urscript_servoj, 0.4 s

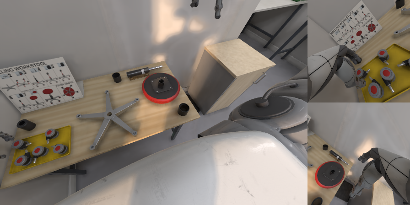R joints 43 96 -6 105 -89 88 -154, 507 -415 1249, 0 0 -100, 100 0 0, 104, tips 9 -10 133, 26 112 135, 7 113 135, -11 43 72. L joints 1 90 -38 107 40 -19 44, 518 571 834, 7 4 -100, -99 13 -7, 63, tips 12 -11 134, 26 -91 135, 7 -90 135, -11 -44 71. Torso joints 728. Base. Head -25 57. Camera 117 -29 1413, 49 -23 -84, -42 -91 0
servoj([0.7424, 1.6671, -0.1074, 1.8260, -1.5461, 1.5275, -2.6875]) # right
rq_move(0) # right
set_thumb([0.009, -0.010, 0.133]) # right
set_index([0.026, 0.112, 0.135]) # right
set_middle([0.007, 0.113, 0.135]) # right
set_ring([-0.011, 0.043, 0.072]) # right
servoj([0.0174, 1.5672, -0.6634, 1.8684, 0.7010, -0.3288, 0.7743]) # left
rq_move(100) # left
set_thumb([0.012, -0.011, 0.134]) # left
set_index([0.026, -0.091, 0.135]) # left
set_middle([0.007, -0.090, 0.135]) # left
set_ring([-0.011, -0.044, 0.071]) # left
set_torso([0.728])
set_base([0.000, 0.000, 0.0000])
set_head([-0.4312, 0.9984])

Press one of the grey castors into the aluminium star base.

servoj([0.7373, 1.6700, -0.1033, 1.8272, -1.5431, 1.5254, -2.6874]) # right
set_ring([-0.012, 0.043, 0.072]) # right
servoj([0.3407, 1.4385, -0.8599, 1.6122, 0.9374, -0.4620, 0.5546]) # left
rq_move(99) # left
set_middle([0.007, -0.091, 0.135]) # left
set_ring([-0.011, -0.044, 0.072]) # left
